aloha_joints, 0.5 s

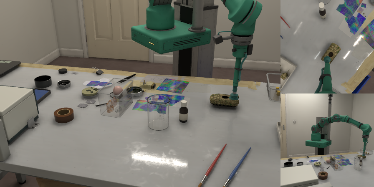R joints -78 56 10 48 -22 78 56, 207 712 30, 0 0 -100, 0 -100 0, 0. Torso joints 497. Camera 962 1408 539, -43 -79 -44, -87 49 -3
[-1.368, 0.973, 0.181, 0.831, -0.393, 1.369, 0.981, 0.00, 0.497]

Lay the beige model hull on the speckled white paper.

[-1.313, 0.662, 0.310, 1.132, -0.338, 1.221, 0.976, 0.00, 0.497]
